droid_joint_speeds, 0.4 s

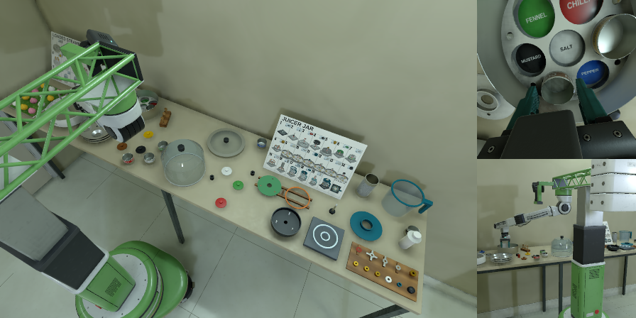R joints -79 75 97 56 -82 -76 28, 740 435 881, 0 0 -100, -12 -99 0, 59. Torso joints 486. Base. Camera -126 -641 1977, 57 24 -79, 43 -90 4

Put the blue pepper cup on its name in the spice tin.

[-0.06, 0.16, 0.00, 0.40, -0.06, -0.12, -0.31, 0.79, -0.002, 0.000, 0.000, 0.000]
